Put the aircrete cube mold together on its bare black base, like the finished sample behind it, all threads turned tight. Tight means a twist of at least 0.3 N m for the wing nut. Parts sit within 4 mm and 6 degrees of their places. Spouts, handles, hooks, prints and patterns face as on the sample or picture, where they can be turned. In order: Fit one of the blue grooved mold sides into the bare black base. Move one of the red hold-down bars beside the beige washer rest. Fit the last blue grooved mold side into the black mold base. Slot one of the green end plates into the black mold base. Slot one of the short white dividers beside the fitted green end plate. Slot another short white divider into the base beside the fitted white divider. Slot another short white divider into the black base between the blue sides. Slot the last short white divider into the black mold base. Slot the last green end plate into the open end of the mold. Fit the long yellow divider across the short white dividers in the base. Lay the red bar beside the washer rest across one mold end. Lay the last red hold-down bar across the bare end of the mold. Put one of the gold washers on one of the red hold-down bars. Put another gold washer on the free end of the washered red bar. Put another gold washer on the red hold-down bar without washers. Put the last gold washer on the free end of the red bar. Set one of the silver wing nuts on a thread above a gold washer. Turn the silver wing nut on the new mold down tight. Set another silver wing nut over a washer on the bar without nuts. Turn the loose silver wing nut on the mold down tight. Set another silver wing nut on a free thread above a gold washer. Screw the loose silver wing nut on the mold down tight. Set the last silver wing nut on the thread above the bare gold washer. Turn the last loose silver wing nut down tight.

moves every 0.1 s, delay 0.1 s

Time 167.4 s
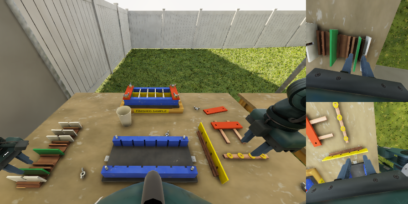C538 R585583296499600500499500400036e635537242 L371614290500600500497500400025e367547216 E500538

R521495503
R510497502
hold
hold
hold
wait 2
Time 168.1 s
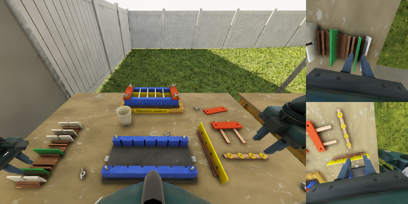C538 R592581296500600500499500400036e635542236 L371614290500600500497500400025e368547216 E500538

R500501501
hold
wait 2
L500500500500500500496
hold
hold
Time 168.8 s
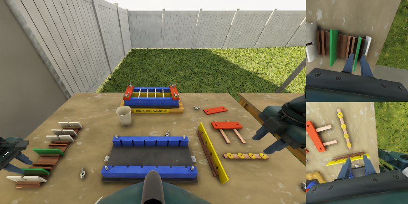C538 R592582296500600500499500400036e635542236 L371614290500600500497500400021e368547216 E500538

hold
L498502500500499500500
L495505500500497500500
L494510500500496500500
L496514500
L498515500500499500500
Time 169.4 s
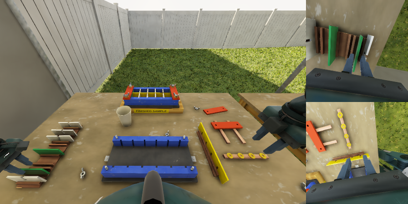C538 R592582297500600500499500400036e635542236 L369617290500600500501500400021e367547216 E500538

L500513500
L500509500
L500504499
hold
hold
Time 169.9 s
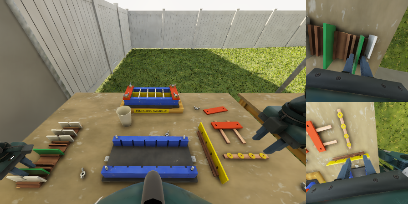C538 R592582296500600500499500400036e635542236 L369622290500600500501500400021e367546218 E500538

hold
L500500500500500500479
hold
hold
hold
hold
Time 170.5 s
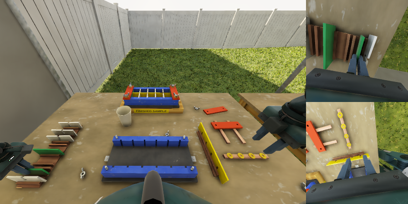C538 R592582296500600500499500400036e635542236 L369622290500600500501500400005e367546218 E500538

hold
L500497501
L500490501
L501479500e502505493
L501468499
L511464502500494500500
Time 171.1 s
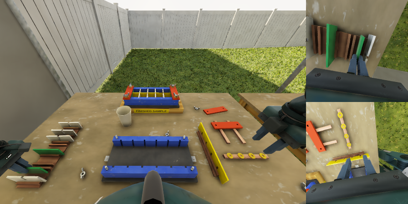C538 R592582296500600500499500400036e635542236 L369618290500600500501500400005e367547216 E500538

R500500500 L529469505499485500500
L544477508499479500500
L551485509500475500500
L553490509500473500500e496495526
L555491510500472500500e495493532
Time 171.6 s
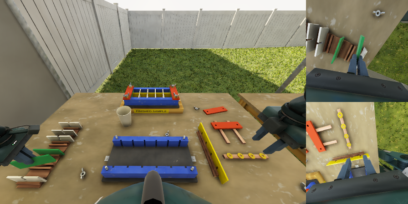C538 R592582296500600500499500400036e635542236 L386603293500600500529500404005e366546220 E500538

L554492510500472500500
L555493509500472499500
L555493509500472499500
L554494510500472500500
L554495510500472500500
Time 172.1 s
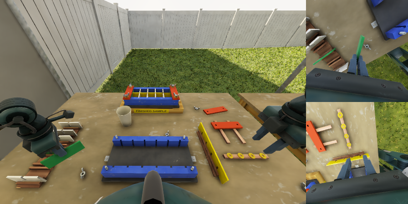C538 R592581297500600500499500400036e635542236 L415599298500600500572500430005e366539242 E500538

L554496510500472500500e518481557
L555497510500471500500e526479559
L555498510501471500500
L551502509501474499500
L545509508500477499500
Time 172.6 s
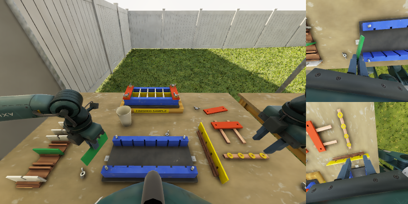C538 R592581296500600500499500400036e635542236 L445597304499600500597501475005e378529274 E500538

L532514506500483499500
L516515504501491500500
L505511501
L500505500500499500500
hold
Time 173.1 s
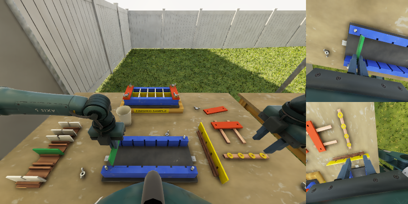C538 R592581297500600500499500400036e635542236 L460603306500600500600500500005e389530288 E500538

hold
hold
L500503500
L500506501500501499500
L500507501
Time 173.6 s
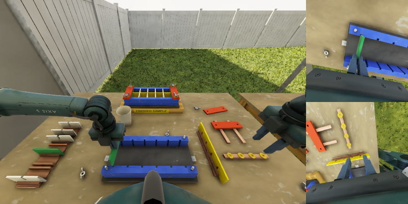C538 R592581297500600500499500400036e635542236 L460604307500600500600500500005e389531288 E500538

L499505500
L500504500
L500504500
L500504500
L500503500
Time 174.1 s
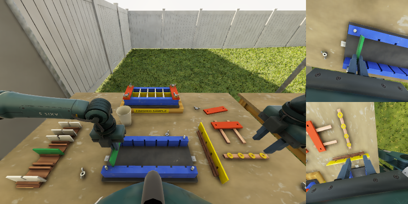C538 R592581297500600500499500400036e635542236 L459606307501600500600499500005e389532289 E500538

hold
hold
hold
L500506500e503499502
L500512500
L500517500
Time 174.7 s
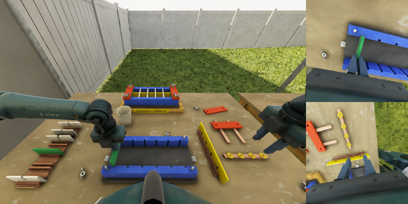C538 R592581297500600500499500400036e635542236 L460608307501600500600499500005e389532289 E500538

L500520500
L500520500
L500517500
L500511500
L500507500
